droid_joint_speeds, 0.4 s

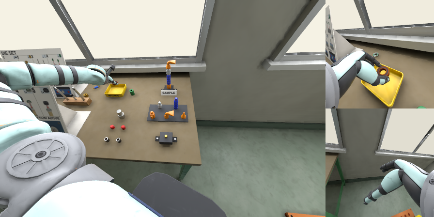R joints 127 119 -78 125 -95 88 -142, 378 -311 386, 12 45 -88, 97 -26 0, 81, tips 13 -10 103, 18 89 104, 3 90 105. L joints 74 105 -94 103 58 -51 150, 488 589 80, 49 -10 -87, -20 -98 1, 18, tips 14 -18 104, 13 -59 105, 5 -38 52. Torso joints 226. Base. Head 27 44. Camera 140 38 494, 54 33 -78, 45 -89 -7

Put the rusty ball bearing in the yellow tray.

[0.00, 0.00, 0.00, 0.01, 0.00, -0.01, 0.00, 0.00, 0.000, 0.000, 0.000, 0.000, 0.000, 0.000, 0.000, 0.000, 0.000, 0.08, -0.14, -0.25, -0.15, -0.13, 0.02, 0.25, 0.96, 0.000, 0.000, 0.000, 0.000, 0.000, 0.000, 0.000, 0.000, 0.000, 0.002, 0.000, 0.000, 0.000, 0.00, 0.00]
